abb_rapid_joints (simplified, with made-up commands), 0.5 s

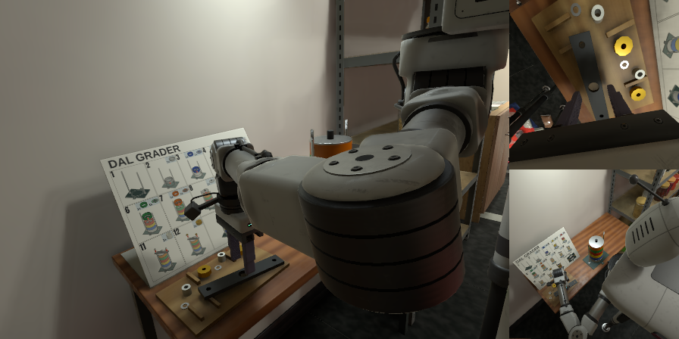R joints -97 85 100 132 -79 -86 73, 541 184 52, 0 1 -100, 95 -31 0, 48. Torso joints 625. Base. Camera 175 540 407, 63 -72 -30, -77 -63 -9
MoveAbsJ [-97.4,85.2,100.1,131.6,-79.4,-86.0,73.1], v10, fine, tool0;
g_MoveTo 47.9;
Set_torso [625.3];
Set_base [0.0,0.0,0.0];

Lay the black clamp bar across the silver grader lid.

MoveAbsJ [-97.2,84.0,104.1,130.5,-75.9,-83.7,73.0], v60, fine, tool0;
Set_base [0.1,-0.1,0.0];
